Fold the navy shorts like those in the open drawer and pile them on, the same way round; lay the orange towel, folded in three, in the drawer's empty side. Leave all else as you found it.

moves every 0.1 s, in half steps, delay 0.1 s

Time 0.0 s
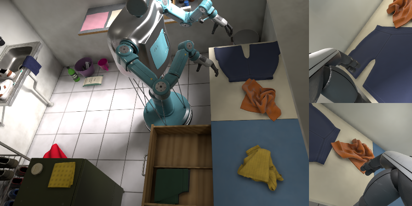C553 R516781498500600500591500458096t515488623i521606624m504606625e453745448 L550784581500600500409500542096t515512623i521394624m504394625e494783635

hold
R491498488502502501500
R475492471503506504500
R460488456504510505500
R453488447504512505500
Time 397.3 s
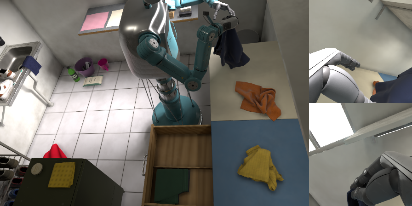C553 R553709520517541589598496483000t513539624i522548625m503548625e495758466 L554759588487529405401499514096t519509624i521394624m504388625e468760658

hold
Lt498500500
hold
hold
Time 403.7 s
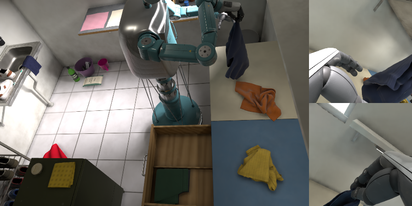C553 R563713522533594507591470472000t513539624i522548625m503548625e515707459 L558771578477515404403498523080t515501624i521406626m504406625e475768643

hold
hold
hold
hold
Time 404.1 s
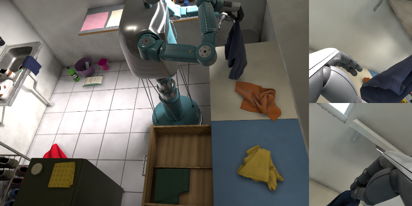C553 R563713522533594507591470473000t513539624i522548625m503548625e515707459 L558771578477515404403498523080t515501625i521406626m504406625e475768643

hold
hold
hold
hold
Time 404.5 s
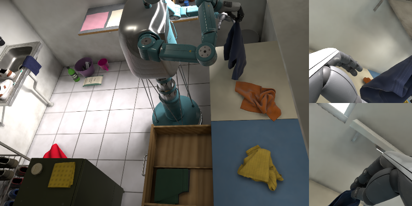C553 R563713522533594507591470472000t513539624i522548625m503548625e515707459 L558771578477515404403498523080t515501625i521406626m504406625e475768643

hold
hold
hold
hold
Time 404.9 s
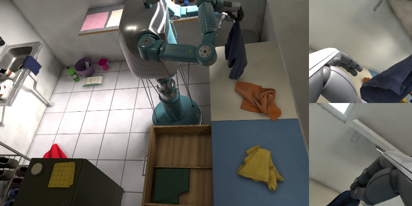C553 R563713522533594507591470472000t513539624i522548625m503548625e515707459 L558771578477515404403498523080t515501625i521406626m504406625e475768643

hold
hold
hold
hold
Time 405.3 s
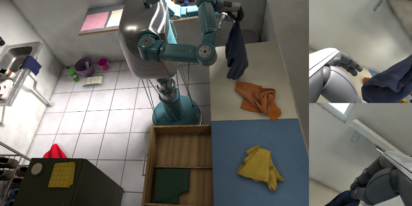C553 R563713522533594507591470472000t513539624i522548625m503548625e515707459 L558771578477515404403498523080t515501625i521406626m504406625e475768643

hold
hold
hold
hold
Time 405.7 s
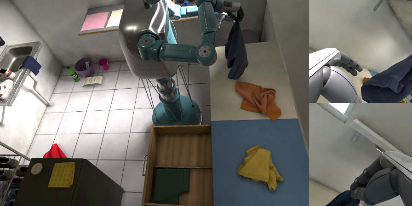C553 R563713522533594507591470472000t513539624i522548625m503548625e515707459 L558771578477515404403498523080t515501625i521406626m504406625e475768643

hold
hold
hold
hold
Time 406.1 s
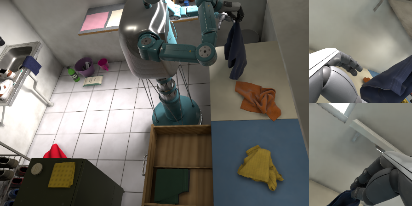C553 R563713522533594507591470472000t513539624i522548625m503548625e515707459 L558771578477515404403498523080t515501625i521406626m504406625e475768643

hold
hold
hold
hold
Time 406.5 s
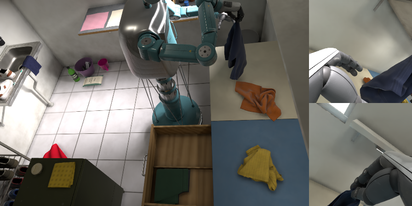C553 R563713522533594507591470472000t513539624i522548625m503548625e515707459 L558771578477515404403498523080t515501625i521406626m504406625e475768643

hold
hold
hold
hold
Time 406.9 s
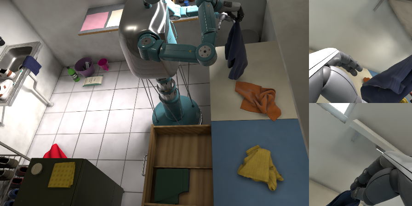C553 R563713522533594507591470472000t513539624i522548625m503548625e515707459 L558771578477515404403498523080t515501625i521406626m504406625e475768643

hold
hold
hold
hold
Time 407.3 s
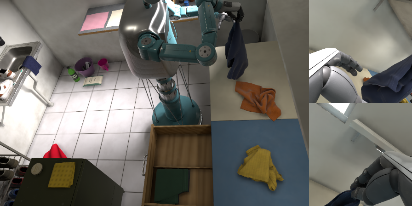C553 R563713522533594507591470472000t513539624i522548625m503548625e515707459 L558771578477515404403498523080t515501625i521406626m504406625e475768643

hold
hold
hold
hold
hold
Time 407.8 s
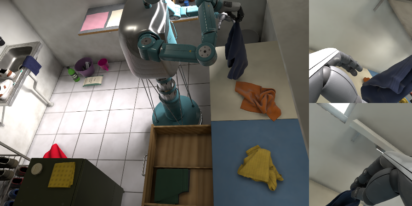C553 R563713522533594507591470472000t513539624i522548625m503548625e515707459 L558771578477515404403498523080t515501625i521406626m504406625e475768643

hold
hold
hold
hold
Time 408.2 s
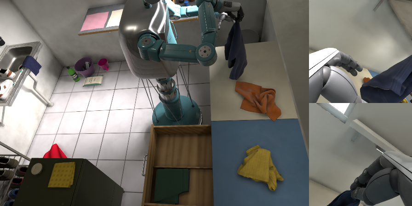C553 R563713522533594507591470472000t513539624i522548625m503548625e515707459 L558771578477515404403498523080t515501625i521406626m504406625e475768643

hold
hold
hold
hold
hold
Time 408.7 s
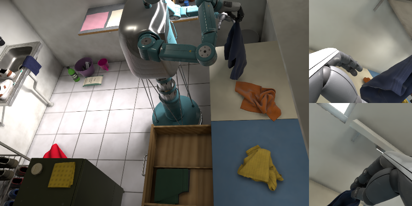C553 R563713522533594507591470472000t513539624i522548625m503548625e515707459 L558771578477515404403498523080t515501625i521406626m504406625e475768643

hold
hold
hold
hold
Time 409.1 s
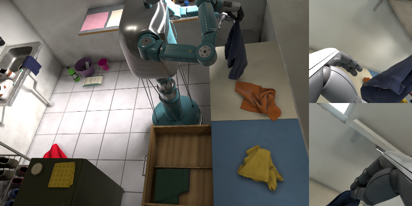C553 R563713522533594507591470472000t513539624i522548625m503548625e515707459 L558771578477515404403498523080t515501625i521406626m504406625e475768643

hold
hold
hold
hold
L494500494500492500500
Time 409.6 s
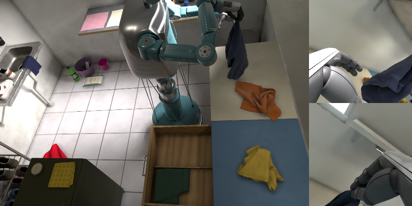C553 R563713522533594507591470472000t513539624i522548625m503548625e515707459 L558771578477515404403498523080t515501625i521406626m504406625e475768643

L488498489500484500500t500501500i500499500m500499500
L482496483502478501500
L477496479502474501500t500501500i500498500m500498500
L476496478502472501500t500501500
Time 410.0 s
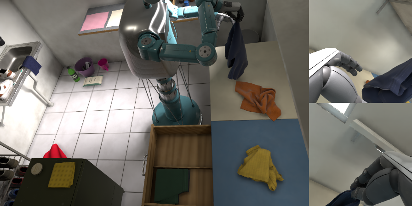C553 R563713522533594507591470473000t513539624i522548625m503548625e515707459 L556771575489516402401497511082t515502625i521405626m504405625e466769645

L475496475503472499500t500501500m500498500
L475494475501472498500t500501500
L473492474500472500500t500501500i500499500
L474492472500472500500t500501500m500499500
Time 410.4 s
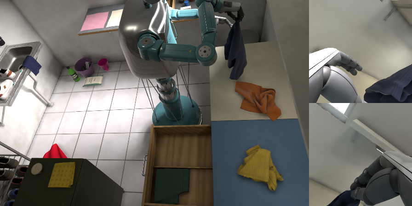C553 R563713522533594507591470473000t513539624i522548625m503548625e515707459 L551770570509517402401498490085t515503625i521403626m504403625e455771644

L476494473501470498500t500502500i500498500m500499500
L475496475503470499500m500499500
L475496475503470499500m500498500e428524388
L477496476503470499500e434510396
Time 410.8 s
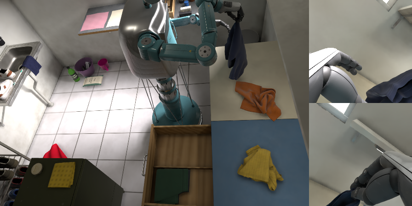C553 R563713522533594507591470472000t513539624i522548625m503548625e515707459 L547769565528517406404498471088t515505624i521401626m504402625e443777628

L478496477502472501500m500499500e443498408
L487496486502482501500e471496466
Le504498527
L500502500e519498558
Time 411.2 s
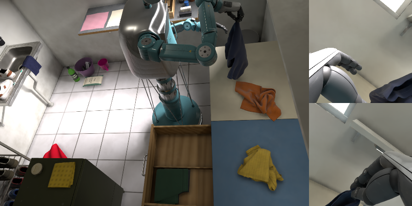C553 R563713521533594507591470472000t513539624i522548625m503548625e515707459 L543768561545519413412498453089t515505624i521401626m504401625e433778614

Le524496561
R498500499 Le525496559
Le527494555
Le530490555
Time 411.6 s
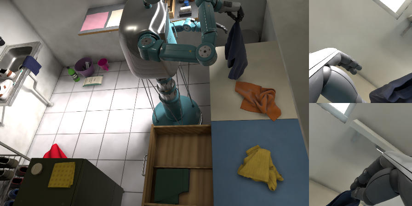C553 R563714522533594507591470473000t513539624i522548625m503548625e515707459 L543768561545519413411499454089t515505624i521401626m504401625e437777623

L496500498500498500500t500501500i500499500m500499500e518492535
L488498489500488500500e482504474
L482496479502478501500t500501500e455510428
L480496478502476501500e452506417
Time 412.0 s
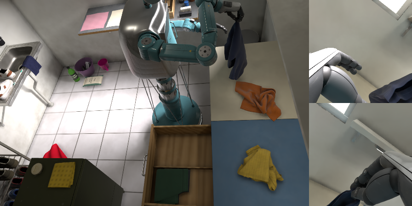C553 R563714522533594507591470473000t513539624i522548625m503548625e515707459 L542768561548519415413499450091t515506624i521400626m504400625e439776628

L486496483500482500500e461500433
L495498493
L498500499500498500500
hold
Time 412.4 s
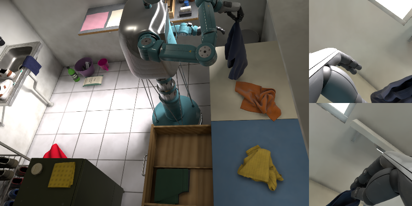C553 R563713522533594507591470472000t513539624i522548625m503548625e515707459 L540767557559520422420499440091t515507624i521400626m504400625e431777614

L500500500
hold
hold
hold
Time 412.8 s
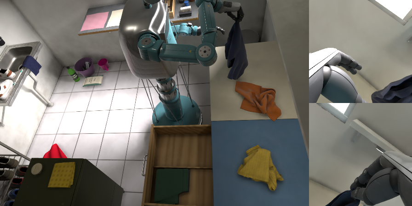C553 R563713522533594507591470472000t513539624i522548625m503548625e515707459 L540767558559520422420499440091t515507624i521400626m504400625e431777614

hold
hold
hold
hold
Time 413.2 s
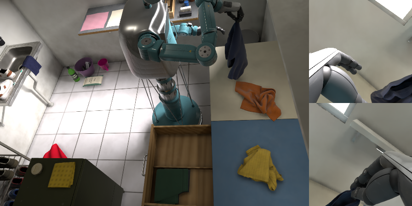C553 R563713522533594507591470472000t513539624i522548625m503548625e515707459 L540767558559520422420499440091t515507624i521400626m504400625e431777614

hold
hold
hold
hold
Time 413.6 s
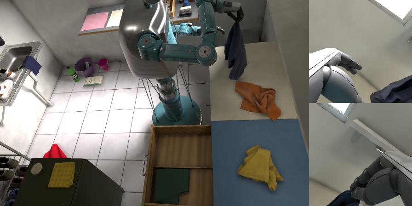C553 R563713522533594507591470472000t513539624i522548625m503548625e515707459 L540767558559520422420499440091t515507624i521400626m504400625e431777614

hold
hold
hold
hold
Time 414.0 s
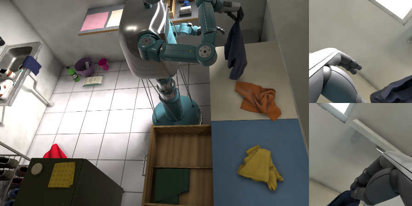C553 R563713522533594507591470472000t513539624i522548625m503548625e515707459 L540767558559520422420499440091t515507624i521400626m504400625e431777614

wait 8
L502502492500494496500
L505504482502490492500t500494501i500503501m500502500e487498457
L502504483t500498500i500501500e507502492
Lt500495501i500503500e529508539
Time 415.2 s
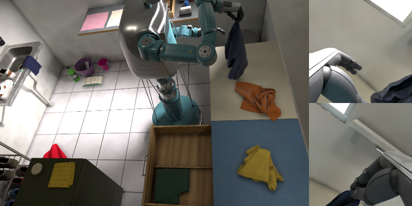C553 R563713522533594507591470472000t513539624i522548625m503548625e515707459 L541768555563518424423502436088t515504625i521401626m504401625e429777609

Lt500488501i500507501m500505500e542508561
Lt500500499i500498500m500501500e551504569
Lt500505499i500497499m500499500e559500568
L501502494499498497500t500505499i500499499m500501500e549500545
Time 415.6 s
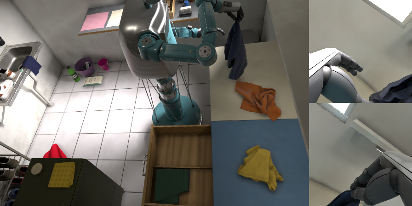C553 R563713522533594507591470472000t513539624i522548625m503548625e515707459 L541768555563518425423502436082t515500625i521402626m504403625e440778623

L507504483500490491500t500498500i500501500m500503500e523506492
L508506473503484486500t500500499i500499500m500501500e505510453
L509506466502482483500t500497500i500503500m500503500e498512437
L511506467502482483500t500497500i500508499m500505500e500508436
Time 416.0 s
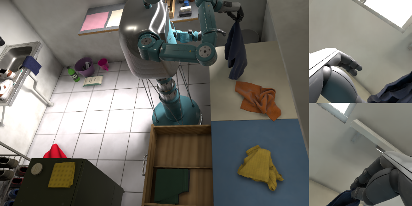C553 R563713522533594507591470472000t513539624i522548625m503548625e515707459 L542768551570514430429509430082t515501624i521403626m504405625e443779620

L513506471501482485500t500495500e512506445
L516504475502484488500t500496500i500502500m500505500e527506462
L517502477501486489500t500496500i500503500m500504500e537506474
L519502481500490491500t500496500i500504500m500504500e536504479
